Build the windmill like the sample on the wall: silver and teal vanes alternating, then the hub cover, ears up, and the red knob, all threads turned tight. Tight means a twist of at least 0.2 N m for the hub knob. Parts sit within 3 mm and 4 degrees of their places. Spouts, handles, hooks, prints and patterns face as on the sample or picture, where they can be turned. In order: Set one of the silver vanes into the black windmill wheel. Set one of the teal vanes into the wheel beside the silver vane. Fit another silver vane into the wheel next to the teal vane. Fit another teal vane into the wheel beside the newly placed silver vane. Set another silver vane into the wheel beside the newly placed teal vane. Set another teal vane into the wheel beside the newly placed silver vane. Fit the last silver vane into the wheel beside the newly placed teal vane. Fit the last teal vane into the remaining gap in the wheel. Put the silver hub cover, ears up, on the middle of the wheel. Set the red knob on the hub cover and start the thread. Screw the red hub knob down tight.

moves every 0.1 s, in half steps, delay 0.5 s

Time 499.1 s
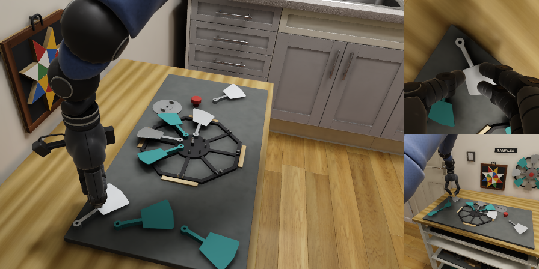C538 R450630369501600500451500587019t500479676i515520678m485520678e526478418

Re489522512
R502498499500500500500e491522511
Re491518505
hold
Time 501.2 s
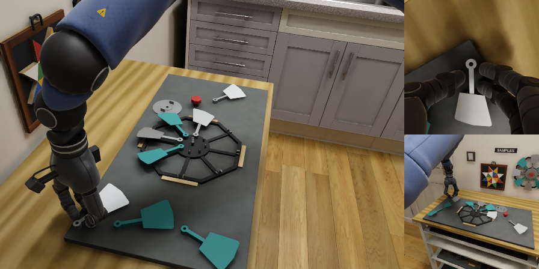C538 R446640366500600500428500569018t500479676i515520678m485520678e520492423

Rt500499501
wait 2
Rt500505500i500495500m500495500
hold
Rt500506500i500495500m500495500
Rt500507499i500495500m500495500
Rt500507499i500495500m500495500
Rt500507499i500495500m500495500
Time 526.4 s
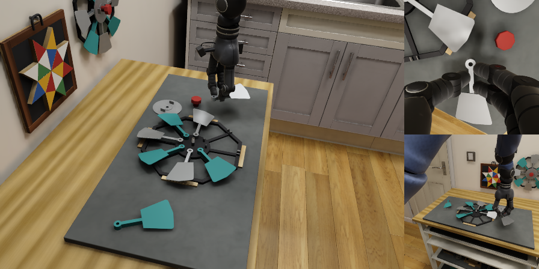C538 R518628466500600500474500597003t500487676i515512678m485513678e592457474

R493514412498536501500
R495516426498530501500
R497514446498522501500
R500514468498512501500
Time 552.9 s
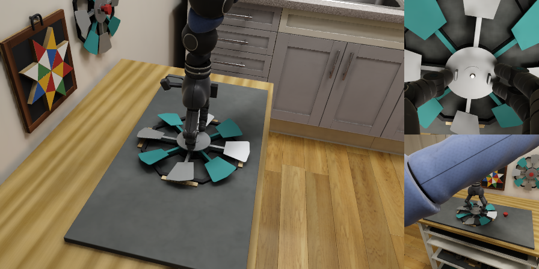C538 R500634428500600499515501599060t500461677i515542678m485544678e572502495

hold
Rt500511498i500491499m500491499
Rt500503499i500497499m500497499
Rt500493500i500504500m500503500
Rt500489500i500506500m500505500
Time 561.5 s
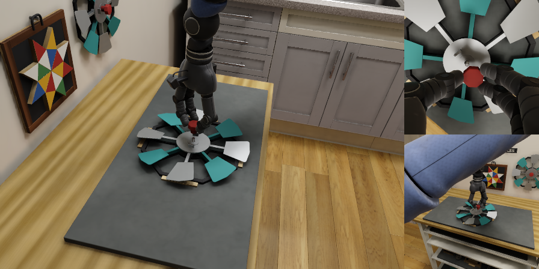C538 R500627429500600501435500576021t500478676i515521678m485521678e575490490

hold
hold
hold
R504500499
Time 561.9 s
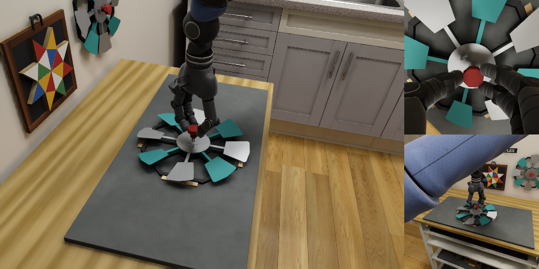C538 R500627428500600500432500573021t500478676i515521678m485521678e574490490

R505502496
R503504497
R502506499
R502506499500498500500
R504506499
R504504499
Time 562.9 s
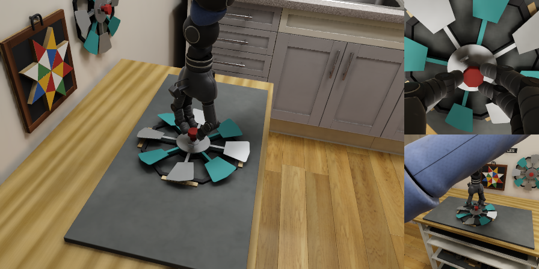C538 R500630428500600500431500573021t500477676i515521678m485521678e573491490

R504502499500522500500i500491497
R502502499500546500500
R502502499500570500500t500512496i500491498m500491497
R502502499500588500500t500511496i500492498
R502502499500596500500
R502502499500598500500
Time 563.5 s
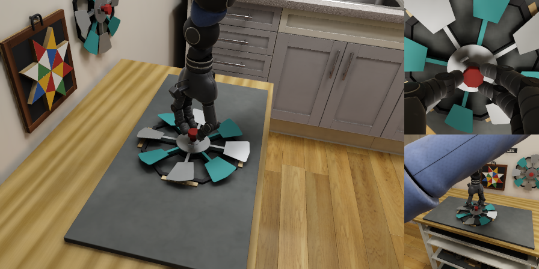C538 R500630428500600500436500577021t500478676i515521677m485521677e573492491

R502502499502598499500
R502502499502596499500
R501502502501598502500
R503502501501600502500
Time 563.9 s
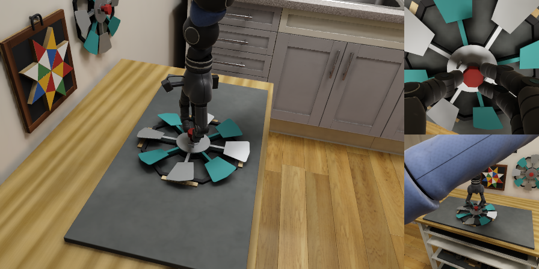C538 R500630428500600499490501599022t500477676i515521678m485521677e573497493

R503502501500598500500
R503502501500598500500
R503502503500598500500
R503502503502600499500
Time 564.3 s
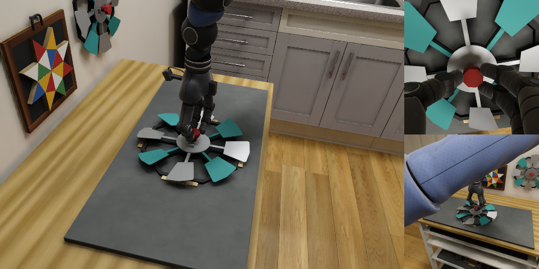C538 R500630428500600500558500581022t500477676i515521678m485521677e573502496

R503502503503598501500
R505502503503598501500
R505500503501598502500
R505502503500598500500
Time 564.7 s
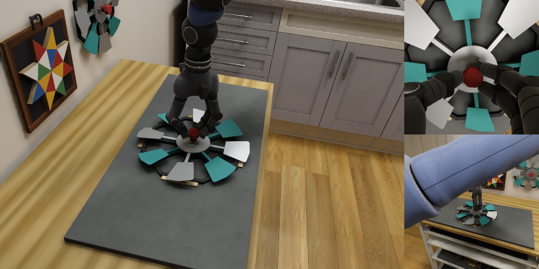C538 R499630428500600499598500522022t500477676i515521678m485521677e574508499

R505502503500594500500
R507500502500592500500e499496496
R507500502502592499500e498486494
R507502502503594501500
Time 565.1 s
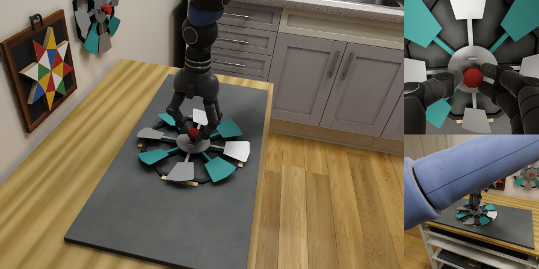C538 R499630429499600500587500452022t500477676i515521678m485521677e574512501

R507500502501596502500
R508500499500596500500
R508500499502592499500e496506499
R506500500502590499500e496474489
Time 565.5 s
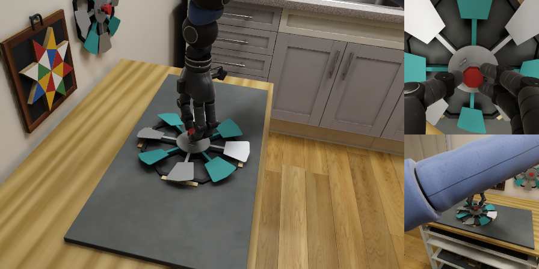C538 R500630429500600500537500407022t500477676i515521678m485521677e574512500

R508500498500590500500e499480492
R508500498500592500500
R506500498500594500500
R506500498502596499500
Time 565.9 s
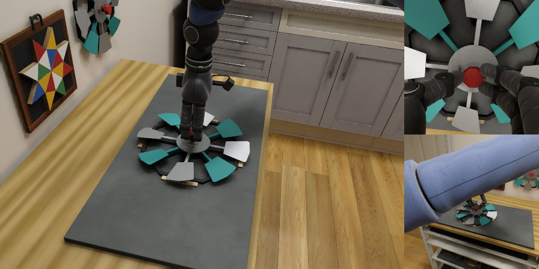C538 R500630429500600500468500405022t500477676i515521678m485521677e574515502

R505500496502594499500
R505500496503592501500e497492497
R505500496501586502500e497464484
R506500498500570500500e497448478
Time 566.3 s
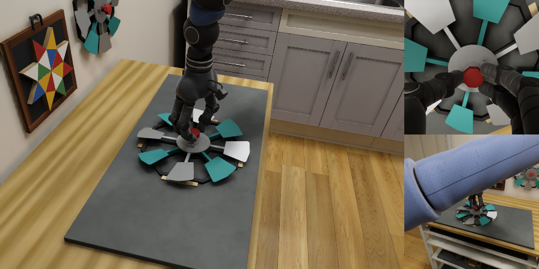C538 R500630429500600499416500446022t500477676i515521678m485521677e575513501

R504500499500548500500
R504500499500524500500e499494498
hold
hold
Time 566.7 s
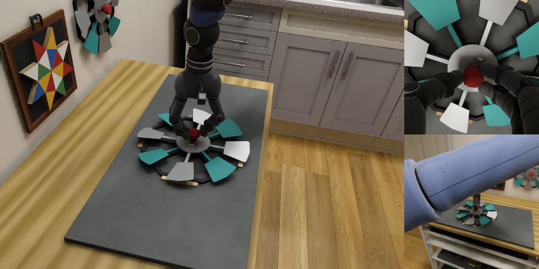C538 R501630428500600500400500510021t500477676i515521678m485521677e574510500

hold
Rt500506498i500495499m500495499
Rt500501500i500499500m500499500
R504500499500496500500t500499500i500501500m500501500
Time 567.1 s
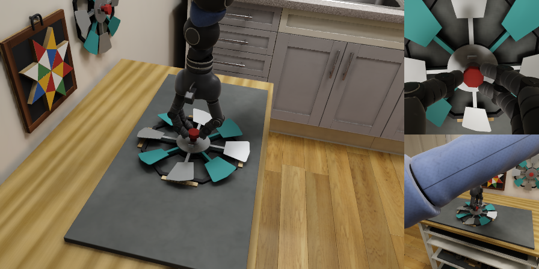C538 R501630428500600500405500532022t500477676i515521678m485521677e574505498

R504500499500492500500t500498500i500502500m500502500
R504500499500480500500t500496500i500504500m500504500
R504500499499462498500t500496500i500504500m500504500
R504498499499436498500m500504500
R504496499500416500500i500502500m500502500
R504494499500406500500t500499500
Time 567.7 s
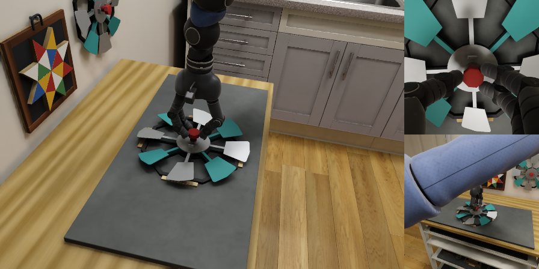C538 R501630428500600500404500529025t500476676i515523678m485523678e574505498

R503494501500404500500t500499500i500501500m500501500
R500496500500404500500e498476486
R500498500500404500500t500499500
R502496499500402500500
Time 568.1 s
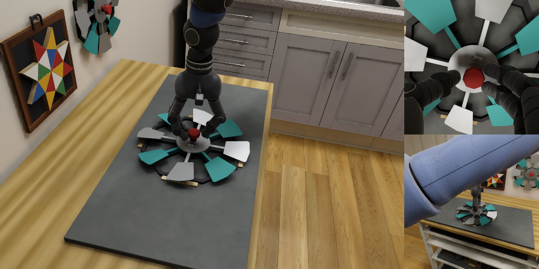C538 R501631428500600500400500494032t500472676i515527678m485527678e574504497

R502496499499402498500
R502496499499402498500
R502498499500402500500
R502496499500404500500e497476484
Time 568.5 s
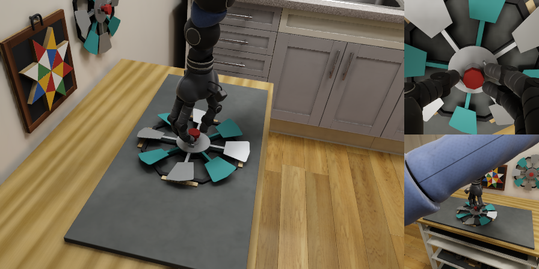C538 R501631428500600500435500424035t500471676i515528678m485528678e574497494

R500496500500404500500
R500496500500404500500
R502496499500404500500
R501496497500402500500e496476480
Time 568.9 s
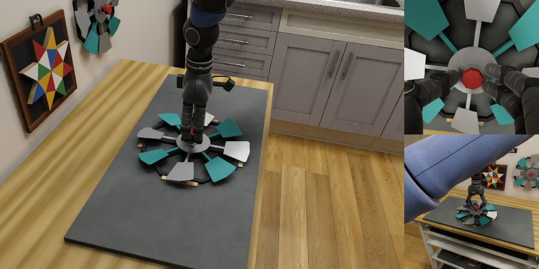C538 R501631428500600500504500400035t500470676i515528678m485528678e573492491

R502496499500402500500
R502496499499402498500
R501496497499404498500
R501496497500404500500e493476477
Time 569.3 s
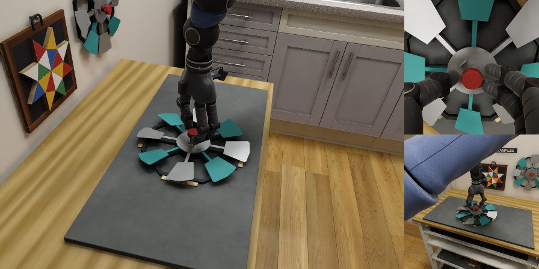C538 R500630429500600500568500427035t500470676i515528678m485528678e573486487

R502496499498402501500
R502496499500404500500
R502496499500404500500
R501496497500404500500e491476471
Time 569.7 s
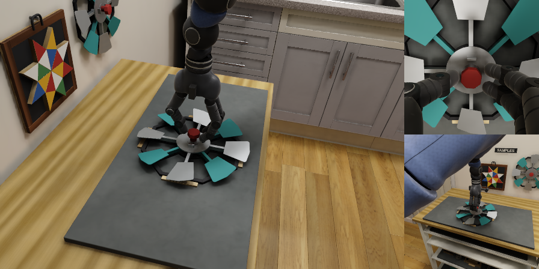C538 R500630428500600500600500491035t500470676i515528678m485528678e572480481

R501496497499402498500
R501496497499402498500
R502496499500404500500
R504496501498404501500
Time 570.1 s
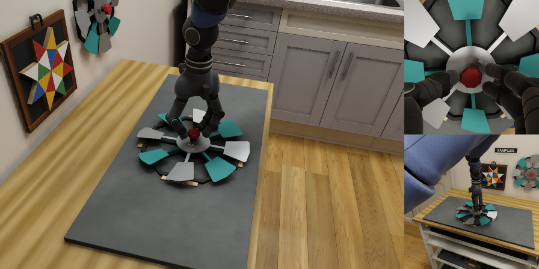C538 R500630428500600500580500559035t500470676i515528678m485528678e571474476

R504496499500404500500e491480471
R504496499500412500500e491492484
R503496497499430498500e497516516
R502498499499456498500
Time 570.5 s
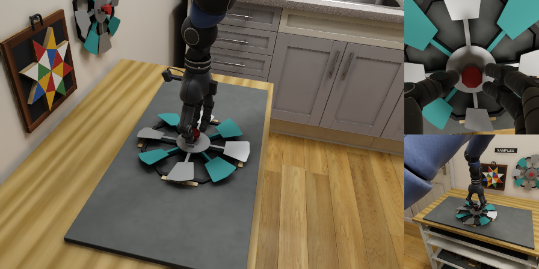C538 R500630428500600500520500598035t500470676i515528678m485528678e569468469

R503498501500480500500
hold
hold
hold
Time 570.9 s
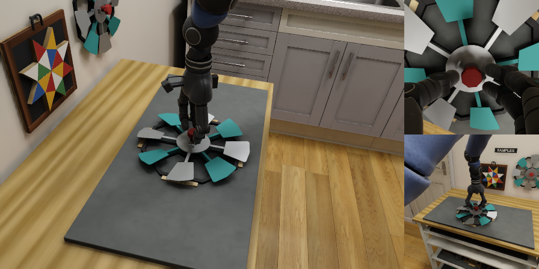C538 R500630428500600500458500591035t500470676i515528678m485528678e569466467

Rt500504500i500495500m500496500
hold
R502498499500502500500t500504500i500495500m500496500
R502496499500504500500t500499500i500495500m500496500
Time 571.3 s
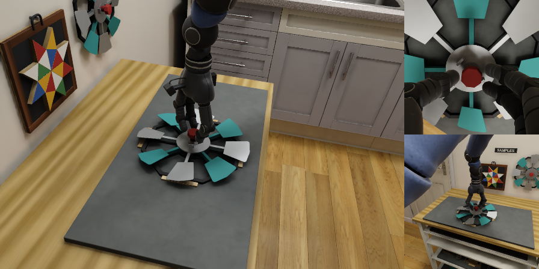C538 R500630428500600500450500587035t500470676i515528678m485528678e569466467

R502496499500504500500t500499500i500495500m500496500
R502498499500508500500i500495500m500496500
R502498499501520502500i500500499m500496500
R504496499501534502500i500501500m500496500
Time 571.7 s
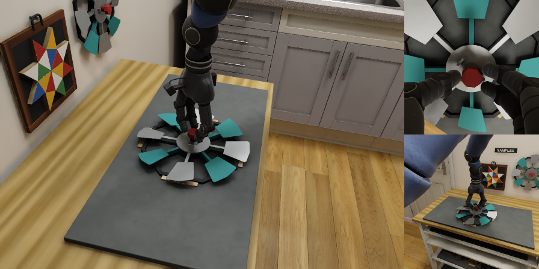C538 R500630428500600500451500587029t500473676i515524678m485525678e569466467

R504496499500562500500t500503500i500498500m500499500
R502498499500586500500t500507498i500494499m500496498
R501498497501598502500t500509497i500492498m500494498
R501498497501602502500t500510496i500492497m500493497
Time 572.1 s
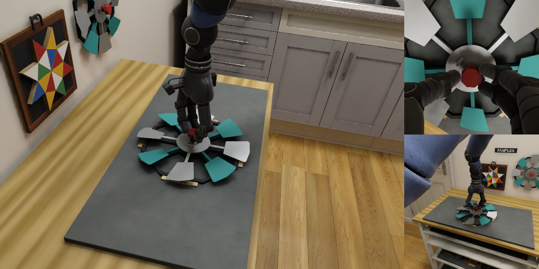C538 R500630428500600500458500591025t500472677i515520678m485520678e569467468

R502498499501600502500t500511496i500491497m500492497
R502496499500600500500t500510497
R502496499500602500500e500532525
R502496499501600502500
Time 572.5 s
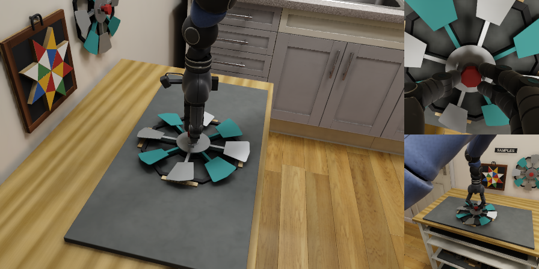C538 R500630428500600500514500599023t500474676i515519678m485519678e570472474

R502496499501600502500
R503496501501600502500
R503498501500598500500
R502498499500598500500e497528518
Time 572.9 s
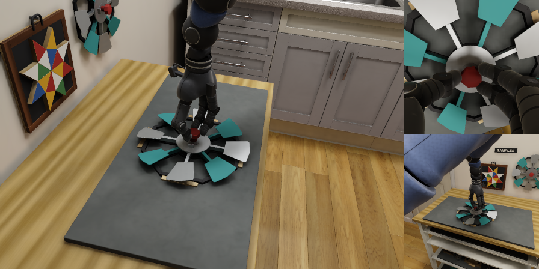C538 R500630428500600499578500562022t500474676i515518678m485519677e572478480

R502496499502598499500
R502496499503596501500
R503498501501596502500
R504498501501594502500
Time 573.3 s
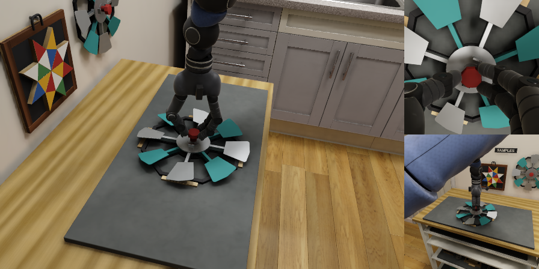C538 R500630428500600499600500493022t500474676i515518678m485519677e573485486

R504498501500594500500
R504498501500596500500
R504498501503596501500e498528513
R504498501503596501500
